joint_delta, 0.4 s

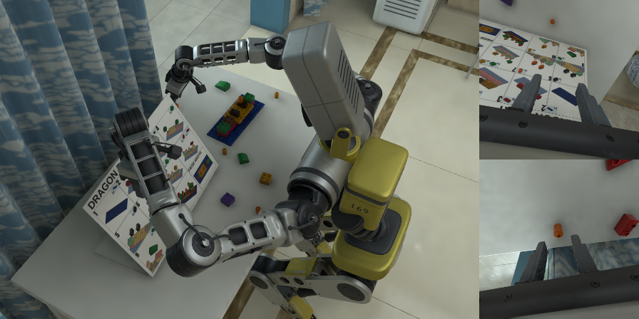R joints 93 15 -103 47 -86 69 -154, 656 -146 50, 27 3 -96, -11 99 0, 37. L joints 139 56 -110 92 117 -111 43, 400 320 301, -1 0 -100, -13 99 0, 53. Torso joints 235. Base. Camera -128 811 1274, 30 -54 -79, -88 -48 0

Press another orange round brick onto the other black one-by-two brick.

R479502497501493475498500 B500500500
